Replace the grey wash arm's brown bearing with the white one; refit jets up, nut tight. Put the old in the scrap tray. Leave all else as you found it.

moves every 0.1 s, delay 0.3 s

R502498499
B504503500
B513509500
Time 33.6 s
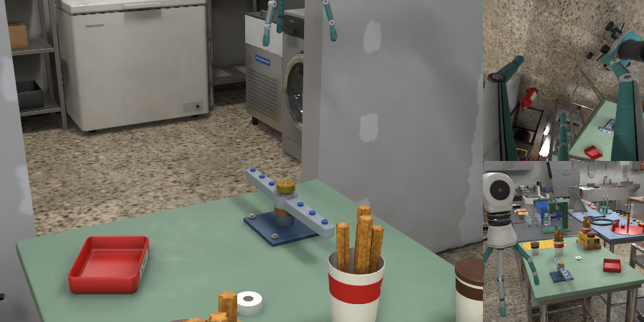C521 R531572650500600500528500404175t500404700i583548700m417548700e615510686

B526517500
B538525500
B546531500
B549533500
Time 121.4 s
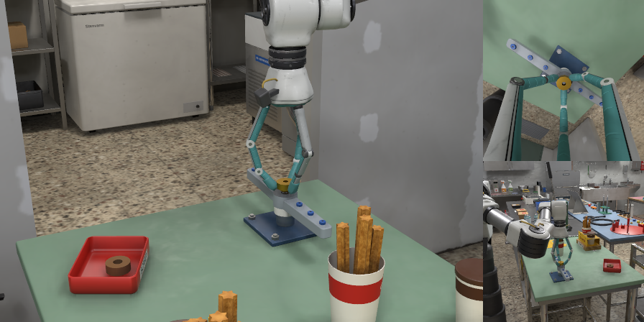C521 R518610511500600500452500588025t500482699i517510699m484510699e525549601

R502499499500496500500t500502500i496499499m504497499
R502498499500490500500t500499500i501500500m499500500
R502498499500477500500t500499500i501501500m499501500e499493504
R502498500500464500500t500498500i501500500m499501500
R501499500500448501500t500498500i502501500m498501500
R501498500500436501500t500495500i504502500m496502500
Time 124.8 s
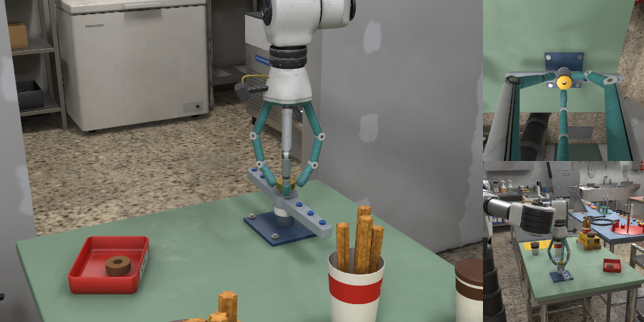C521 R518609511500600500506500600040t500474699i523513700m478513699e520529602

R501499500500501500500t500505500i496497500m504497500
R502499500500502500500i496497500
R502499500500503500500t500505500i495498500m504498500
R502499499500505500500t500505500i495498500m504498500
R501499499500510500500t500501500i499500500m504498500
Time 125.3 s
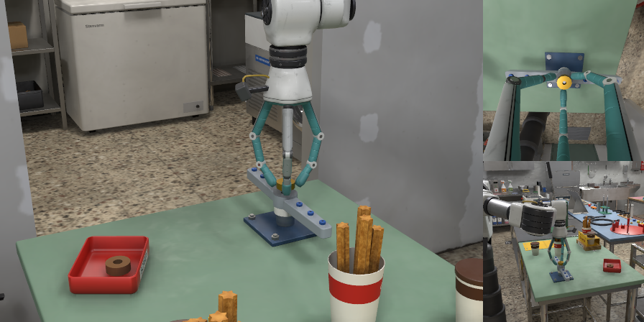C521 R518609511500600500505500600035t500477699i521512700m479512699e520529602

R501500499500521500500t500499500m501500500
R501500499500534500500t500505498i492496497m505497498
R501499499500550500500t500510497i486493495m509494496e501502501
R502499499500563500500t500511497i485493495m511492496
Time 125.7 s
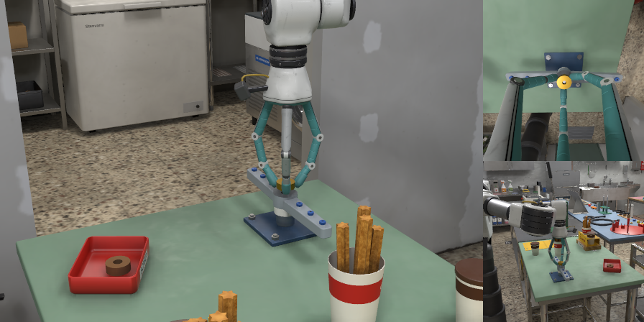C521 R518609511500600500511500599028t500480700i519510700m483510700e521529602

R502499499500571500500i485494496m511491496
R502499499500574500500
R502499499500575500500t500511497i483494495m512490495
R503499499500575500500i483495495
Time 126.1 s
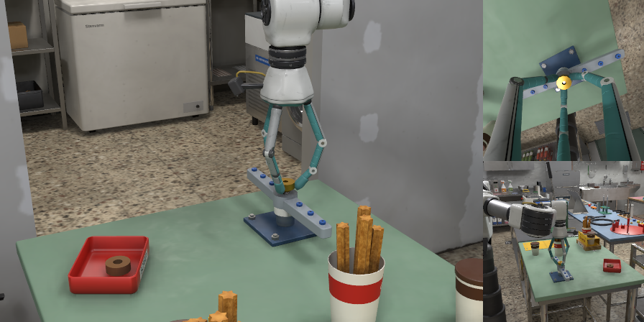C521 R518610511500600500560500580026t500481699i519509699m485510699e521530602

R503499499500575500500e502505501
R503499499500575500500
R503499499500575500500
R502499499500575499500
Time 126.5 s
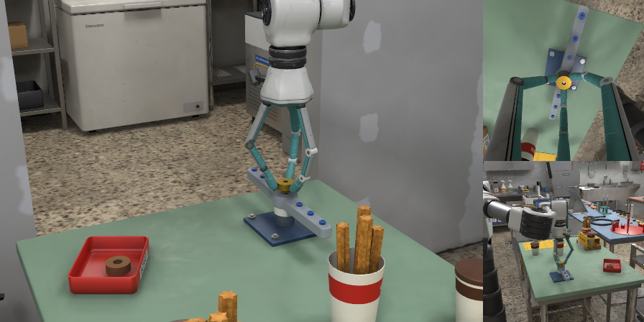C521 R518610511500600500600500504025t500481699i518508699m484509699e521534602

R502499498500574499500
R502499498500574500500
R502499498500575500500e503507503
R502499498500575500500
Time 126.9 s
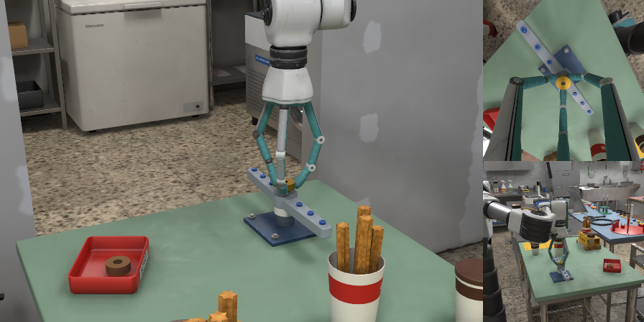C521 R518610511499600500566500425025t500481699i517508699m483509699e522536602

R502499499499575500500i486496495
R502499498500575500500
R502499499500575500500
R502499498500575500500i487494496e503507503
